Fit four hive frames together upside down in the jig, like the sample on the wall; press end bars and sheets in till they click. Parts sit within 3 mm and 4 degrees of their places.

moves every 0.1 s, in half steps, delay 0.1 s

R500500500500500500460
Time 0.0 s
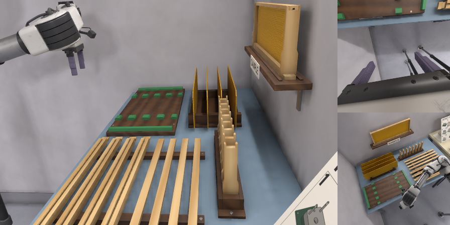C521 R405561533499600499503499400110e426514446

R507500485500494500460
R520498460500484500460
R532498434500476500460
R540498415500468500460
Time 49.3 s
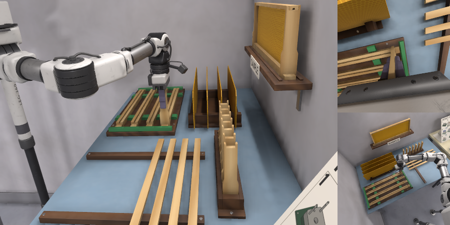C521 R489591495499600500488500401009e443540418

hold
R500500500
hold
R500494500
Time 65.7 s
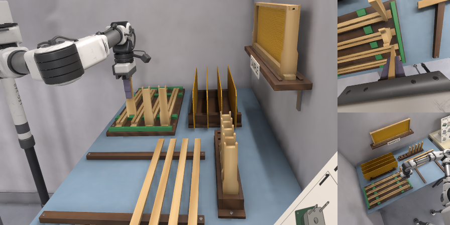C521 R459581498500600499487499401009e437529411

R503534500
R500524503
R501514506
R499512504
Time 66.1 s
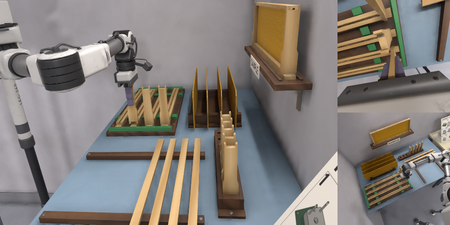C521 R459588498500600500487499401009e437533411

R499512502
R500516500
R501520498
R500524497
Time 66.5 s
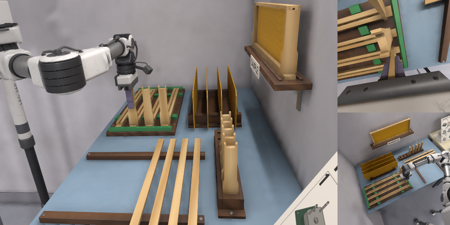C521 R459591499500600500487499401009e437535411

R500528497e498504499
R500530497e498504499
Re498510499
hold
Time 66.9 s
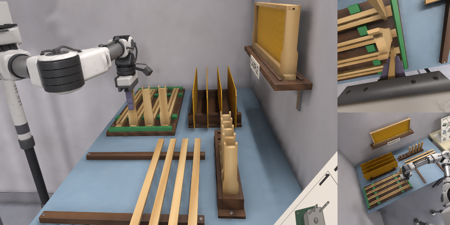C521 R459592499500600500487500401009e437535411

hold
R501514498
R501504498499498502516
R500502497
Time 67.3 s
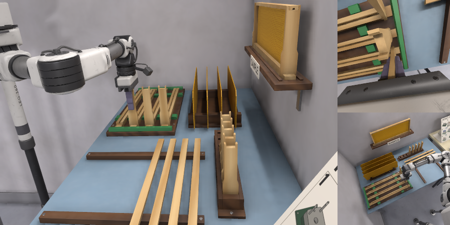C521 R459592499500600500487500401009e437535411

hold
R498502499
hold
hold
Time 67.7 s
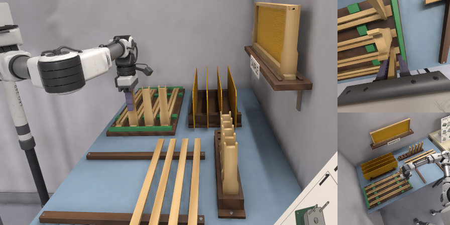C521 R459592498499600499488499401025e437535411

R500498500
R500474500
R500448500
R500430500
R502422501e499456502
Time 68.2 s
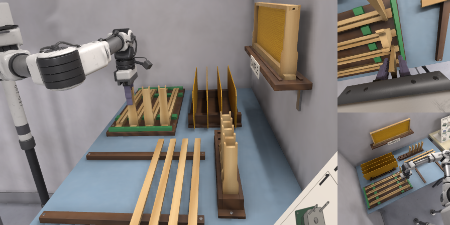C521 R459584498499600499488499401025e437532411

R509418494
R519422482500502500500
R543450460
R567480438
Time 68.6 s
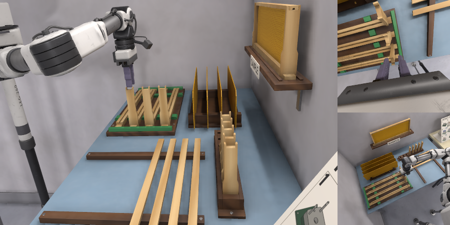C521 R462567496500600500487500401025e436524411

R577496428
R579500427e476484479
R577502425e475466483
R578500424e484478491
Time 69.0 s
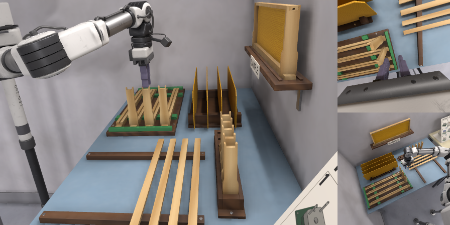C521 R479566480499600500487500401025e431523406

R580500425
R579502427
R577502428
R579500427e510500510
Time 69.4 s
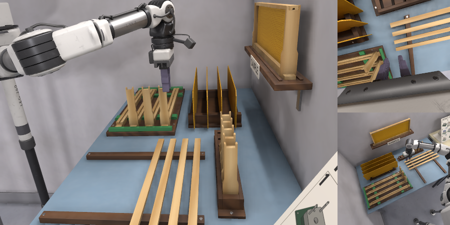C521 R496566464499600501487500401025e429522405

R579502427e518500516
R579500427e520498520
R579500427
R577500428
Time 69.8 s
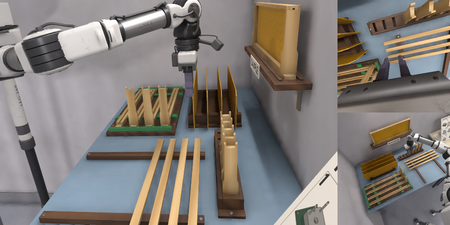C521 R514566448499600501487501401025e433522408

R577502428
R574504433
R557512448
R538520466
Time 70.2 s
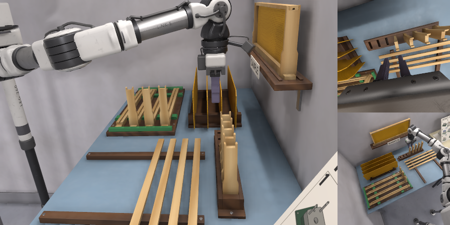C521 R530567433499600502487501401025e441523417

R519516485
R507506498
hold
hold
R503524500
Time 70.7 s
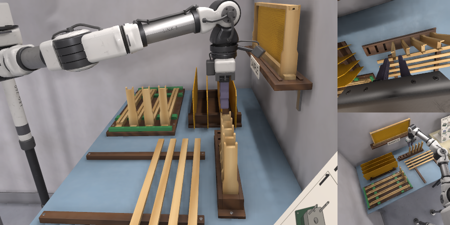C521 R533569430499600501487501401025e444524422

R503552500e500520493
R503578500e502532491
R503590500500498500500e498542493
R500582500
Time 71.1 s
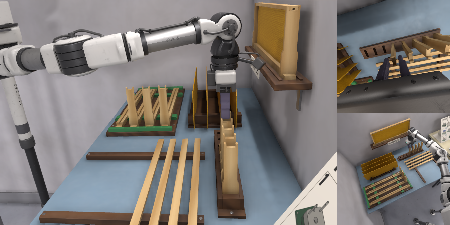C521 R534579430499600501487501401025e444528421

R500560500
R500534500
R500518500
R500508500
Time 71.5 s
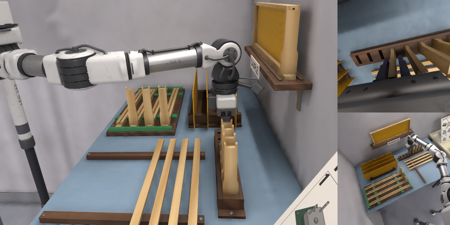C521 R534593430499600501488501401025e444536420

hold
hold
R500500500500500500475
hold
hold
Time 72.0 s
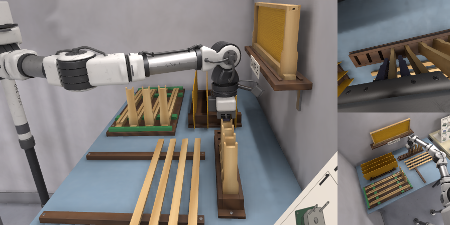C521 R534594430499600501488501401025e444537420

hold
hold
hold
R500496500
R500474500
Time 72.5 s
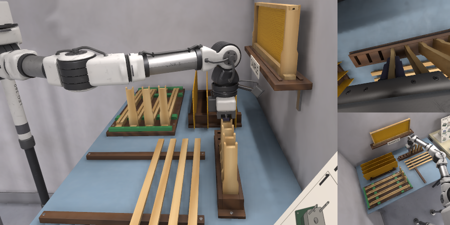C521 R534594430499600501488501401009e444537420

R500448500
R499430502
R494426505e500456500
R468436519
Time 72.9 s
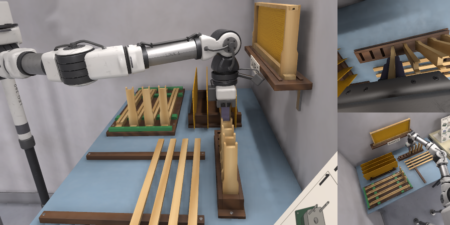C521 R534584430499600501488501401009e444532420

R436456532
R416480541
R408496548e442500438
R407502553
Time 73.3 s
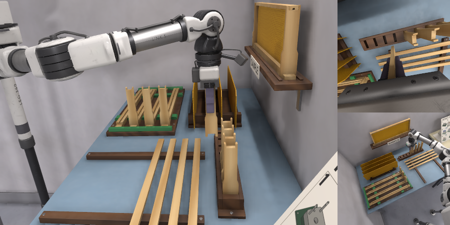C521 R522574436500600500488500401009e436527410

R407502553
R407502553e457504464
R409504554e459500468
R409504557
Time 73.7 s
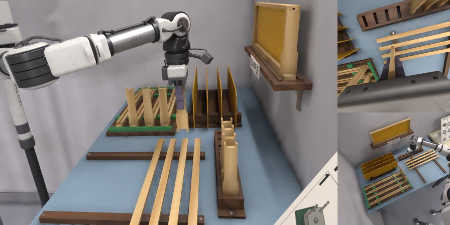C521 R502574447500600500488500401009e425528400

R409500557
R411502558
R412502559e481500485
R414502563e489496492
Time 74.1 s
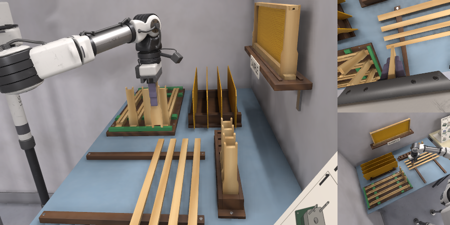C521 R482575459500600499488499401009e419529395

R415502566e498498499
R418504568e508494506
R421500571
R425500576
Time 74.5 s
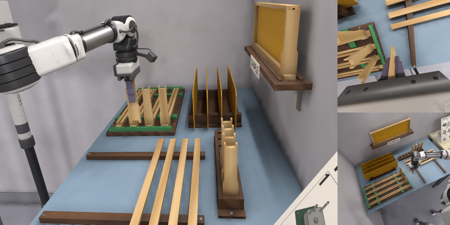C521 R464575472500600499488499401009e418527395

R431502581
R441504584
R453504585e562482557
R471514568
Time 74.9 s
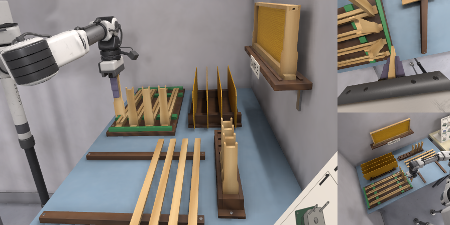C521 R449575489500600499488499401009e427525402

R484522543
R494516521
R500506507
R502502501500502500500
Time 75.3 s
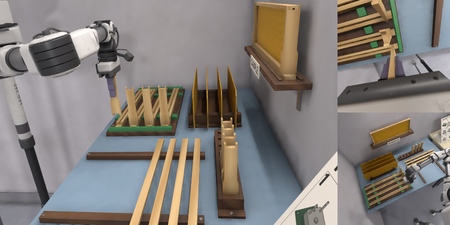C521 R444579500499600499488499401009e436524410

hold
hold
hold
R502516497500498500500
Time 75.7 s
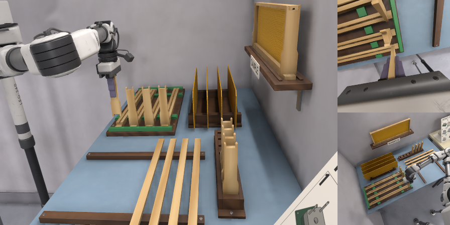C521 R444579500499600499487499401009e436524410

R504534495501498498500
R502540497
R500534500
R499522504
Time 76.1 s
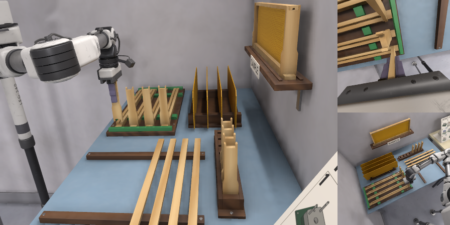C521 R445585499500600500488500401009e435528409

R501514506
R502512504
R502512501
R501516498
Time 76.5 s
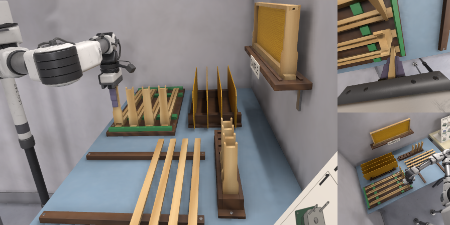C521 R445589500500600499488499401009e436530410

R500522497
R500526497e498504499
R500534497e500510503
R500536497
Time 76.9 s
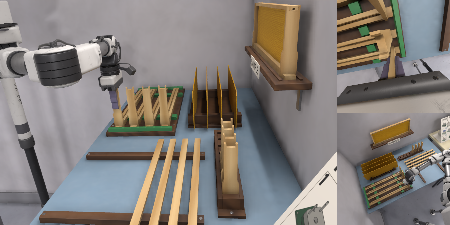C521 R445591500500600500488500401009e436531410

R500532497
hold
hold
R500516497
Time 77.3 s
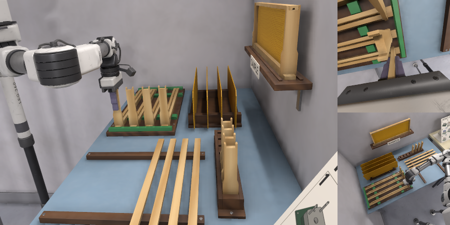C521 R445592500501600500488500401009e436531410

R500506497499500502516
R500502497
hold
hold
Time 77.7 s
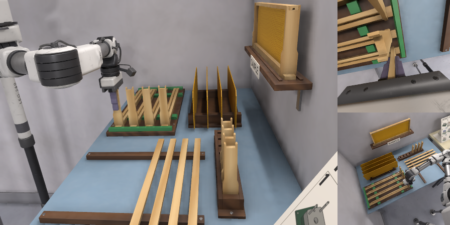C521 R445592500500600500488500401010e436531410

hold
hold
R500498500
R500478500
R500452500
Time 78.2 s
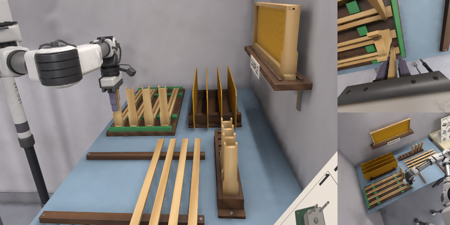C521 R445592500500600499488499401025e436531410

R500432500
R501422498e496460499
R505418494e491456496
R509422484e484462488
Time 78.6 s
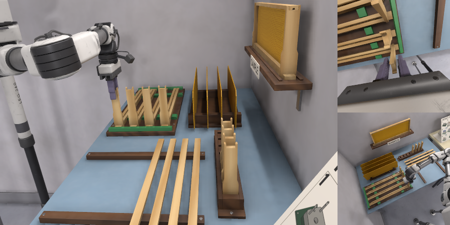C521 R445578500500600499488499401025e436524410

R525448454
R543476424
R549494409
R549500406e438512450
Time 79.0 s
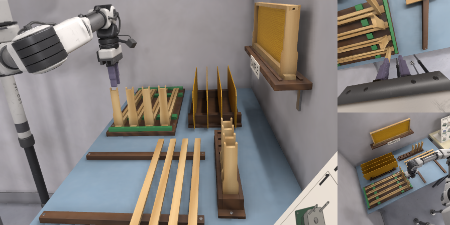C521 R450566490500600499488499401025e428521403

R550500408e434482458
R550500408e439482464
R550500408e451496472
R550500408
